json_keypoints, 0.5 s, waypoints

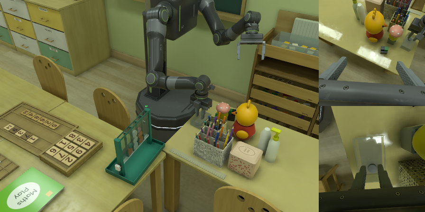R 485 -403 577, 1 0 -100, 100 -9 1, 25. L 611 -123 842, 29 -51 -81, -92 -37 -10, 110. Camera 1056 -1510 1580, -48 63 -60, 81 59 -2
{"right": {"points": [484.6, -402.8, 696.9, 463.0, -400.7, 576.8, 507.8, -404.9, 577.0]}, "left": {"points": [575.5, -61.6, 938.5, 550.8, -147.2, 835.2, 670.7, -98.8, 848.1]}}

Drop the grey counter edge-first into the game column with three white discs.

{"right": {"points": [485.1, -403.5, 659.1, 462.9, -401.5, 539.0, 507.7, -405.7, 539.1]}, "left": {"points": [575.3, -61.6, 938.5, 550.7, -147.3, 835.1, 670.7, -98.8, 848.2]}}
